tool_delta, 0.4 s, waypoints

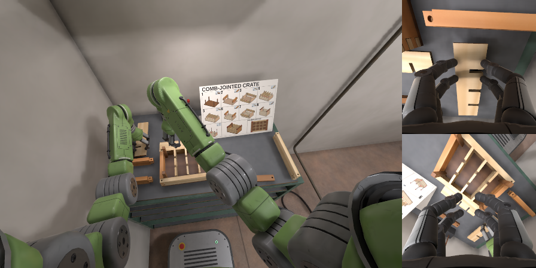R -93 567 382, 7 100 2, -67 6 -74, 22, tips 19 -19 147, 18 19 147, -18 19 146, -18 -19 146. L -322 733 450, 3 100 3, -99 3 -14, 42, tips 18 29 145, 18 -29 146, -18 -29 146, -18 31 146. Base. Head -6 54. Camera 793, 0 81 58, 100 0 0

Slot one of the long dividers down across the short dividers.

R488501502529504459501t500500500i500500500m500500500r500500500 L508462451519488545485t500478493i500533487m500534486r500464487 B500500500 E500500
